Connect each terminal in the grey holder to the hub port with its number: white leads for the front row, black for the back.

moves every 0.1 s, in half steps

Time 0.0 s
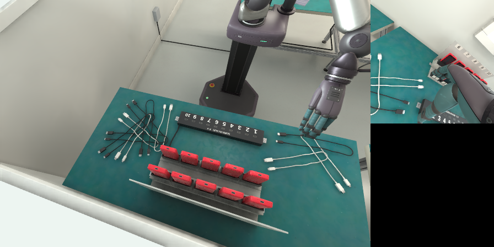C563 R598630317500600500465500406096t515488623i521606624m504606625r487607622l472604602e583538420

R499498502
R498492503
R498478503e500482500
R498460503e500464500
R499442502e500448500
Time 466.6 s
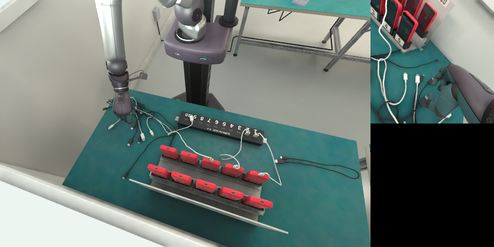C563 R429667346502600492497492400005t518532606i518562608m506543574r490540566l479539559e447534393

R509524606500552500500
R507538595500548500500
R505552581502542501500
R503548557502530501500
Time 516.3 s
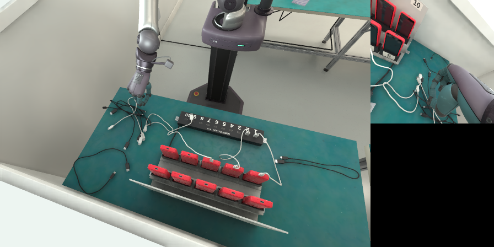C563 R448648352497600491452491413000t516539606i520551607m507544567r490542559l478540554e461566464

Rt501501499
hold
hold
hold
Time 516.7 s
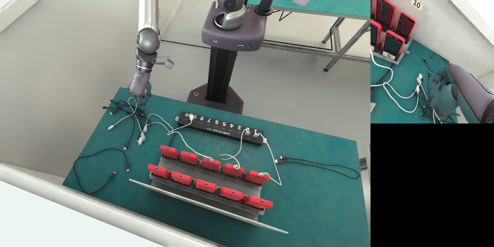C563 R448648352497600491452491413000t516539605i520550607m507544568r490541560l479540554e461566464

hold
hold
hold
R499496504
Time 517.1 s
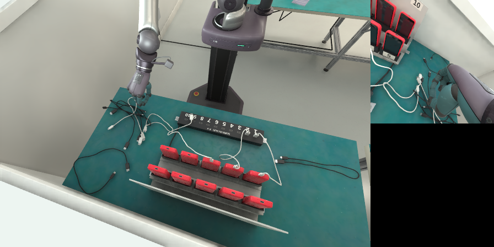C563 R448648352497600491452491413000t516539605i520550607m507544568r490541560l479540554e461566464

R485488527500496500500t501500500i500501500m500500501r500500501l500500501
R470486547502492501500t501496501i499507501m500500502r500500502l500500502
R444514549500490500500t501492501i499512501m500498504r499501503l500498503
R426552533500488500500t501492501i499511501m500500506r499501503l500498503e488550523
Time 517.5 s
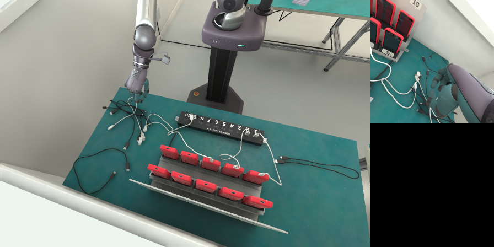C563 R444647357497600492454491411000t517535606i519557607m507543570r490542562l479539556e463565469

R420592511500488500500r500500502l500499502e470584500
R422614498500488500500i499502500e463602486
R436628493502490501500r500499501l501501501e465606474
R452630492500490500500t500501500r500499501
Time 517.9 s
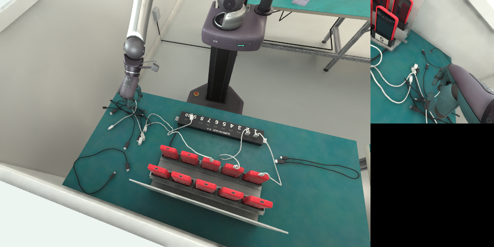C563 R433662358499600492460492409008t517530606i518563608m507544575r490542564l479538559e458578468

R469600495i500499500l500501501
R485560497499496502500r500499501
hold
hold
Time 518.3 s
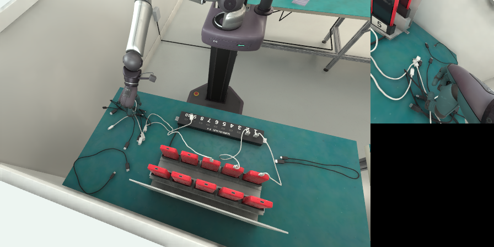C563 R429675357499600492463492408007t518531606i518563608m507544575r490540565l478539559e456588465

Rr500500501
hold
R504502501500502500500t500498500i500502500
R516520492500514500500e496522492
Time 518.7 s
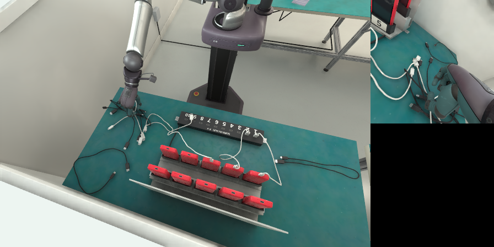C563 R429675357498600492462492408008t517531606i518563608m507544575r490540566l478539560e456588465

R529540484500526500500e494544488
R530540483499526502500
hold
hold
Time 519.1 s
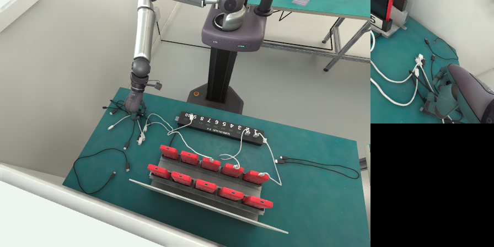C563 R432681355497600492452491413009t517530606i518564608m507544575r490540566l478539560e455594464

hold
hold
hold
R507504498500494500500
R511510496500488500500
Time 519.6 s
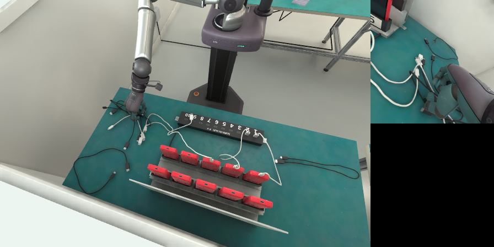C563 R432681354497600491452491413009t517530606i518564608m507544575r490540566l478539560e455595464

R512516494
R508520496
R506516499
hold
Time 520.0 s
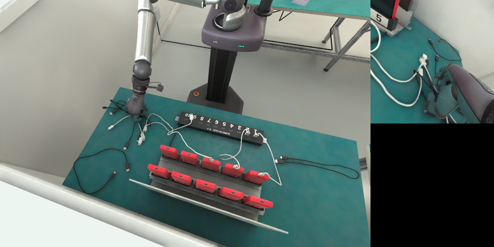C563 R433684353497600491456491411009t517530606i518564608m507544575r490540566l478539560e455595462

hold
Rt500505500i500495500
hold
Ri500495500
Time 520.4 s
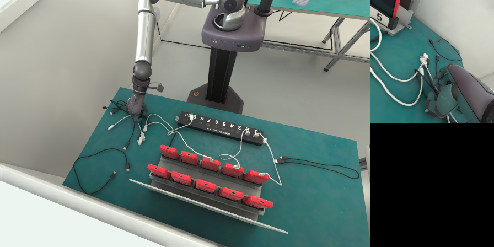C563 R434684353497600491456491411004t517533606i518561608m507544575r490540566l478539560e455596462

Rt500502500i501495500
Ri501495500
Rt500501500i501495500
Rt500502500i500495500
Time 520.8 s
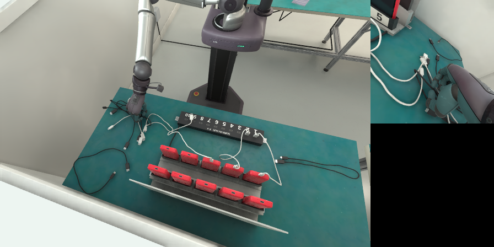C563 R434684353497600491456491411000t517535607i519555608m507544575r490540566l478539560e455596462

Rt500503500i500495500
Rt500504500i501495499
Rt500505499i501495498
Rt500505499
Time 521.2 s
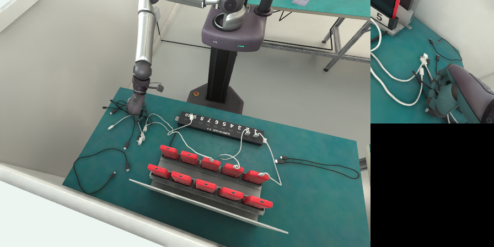C563 R434684353497600491456491411000t518537607i519552609m507544575r490540566l478539560e455596462

Rt500502498i500498498
Rt500506496i501494496m500500498r500500498l501500499
Rt501509494i502491494m500500497r500500497l501500497
Rt501510494i502490493m500500497
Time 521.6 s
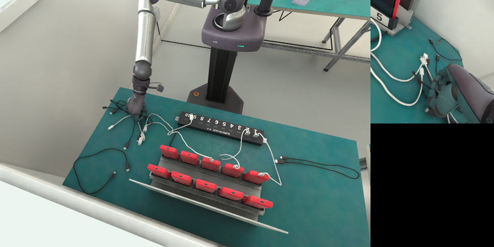C563 R434684353497600491456491411000t518539606i519551608m507544573r490540565l479539558e455596462

Rm500500497r500500497l501500497
Ri502492495m500500497r500500497
Rm500500497l500500498
Rm500500497r500500497l500500498
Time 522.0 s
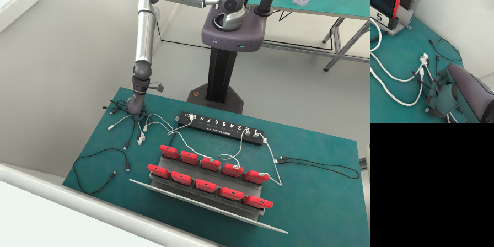C563 R434684353497600491456491411000t518539605i520550607m507544569r490540561l479539555e455596462

Rm500500497l500500498
Rm500500497r500501497l500501498
Rm500500497l500501498
Rm500500497r500501498
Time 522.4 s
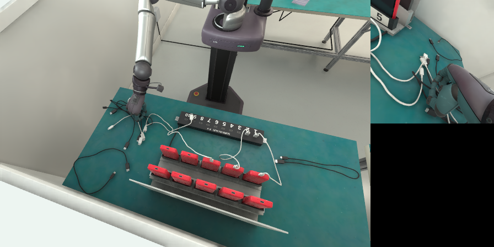C563 R434684353497600491456491411000t518539605i520550607m507544565r490541558l479540553e455596462

Rm500501498r500501498l500501499
R508496499500498500500m500501498l500501499
R522492497r499501499
R538490493500496500500r499502499l500501499
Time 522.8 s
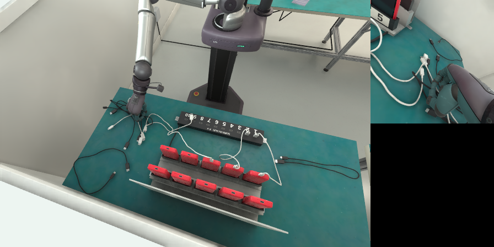C563 R434684353497600491456491410000t518539605i520550607m507545563r490542556l478541551e455596462

R550488490500494500500
R557486490500494500500
R564486487498492499500
R571486485498492499500t503509496i502492495
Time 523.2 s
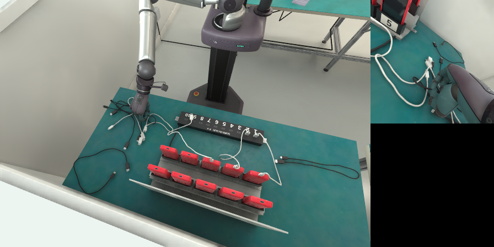C563 R440683353497600492458491410000t514540605i520549607m507545562r490543556l478542551e455596463

R571488485i502492495
R569490487500494500500t505509496
R576490484498492499500t507509496i502492495
R583488482t509510496
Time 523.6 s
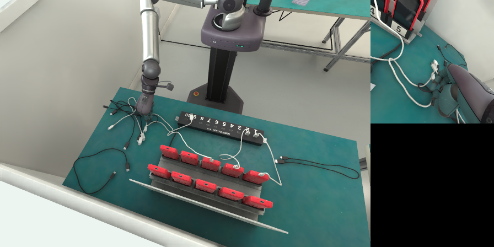C563 R446682352498600492460492409000t507541606i520546606m507545562r490543556l478542551e455597464

R589488481498492499500t512511495i502493496
R587488480498492499500t515512493
R576490481t518514492i500499500e499522492
hold
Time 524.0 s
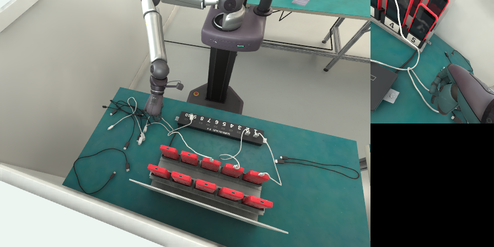C563 R459681349499600491464491407000t510545606i522539601m507545562r490543556l478542551e455599462

R506500502
Rt508509495
Rt507498501i498512507m499500503r500499502l501499502
Rm499499506r500498505l501498505
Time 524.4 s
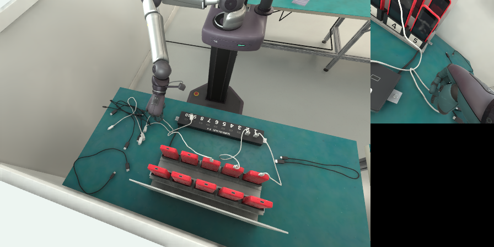C563 R459681349499600491464491407000t510545606i521540601m507545563r490543556l478542551e455600462

Rt507498500m500499508r500498507l501498506
Rm500499507r500499506l501498505
Ri498509506m500500505r500499504l500499504
Rm500500503r500499503
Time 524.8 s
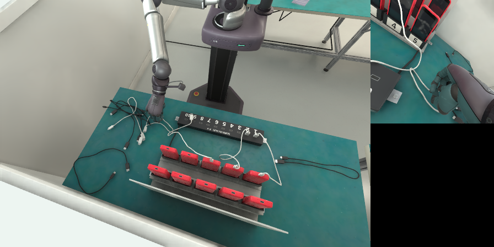C563 R459681349499600491464491407000t510545606i521542601m506543572r490541564l479539558e455600462

Ri499510506m500500502
Rt507498500
hold
Rt506497501i499510507
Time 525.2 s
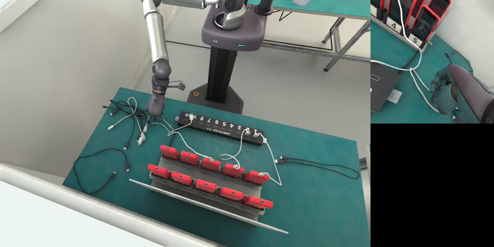C563 R459681349499600491464491407000t511546606i521542601m506543574r490540565l478539559e455600462

hold
hold
Rr500500501l501500501
hold
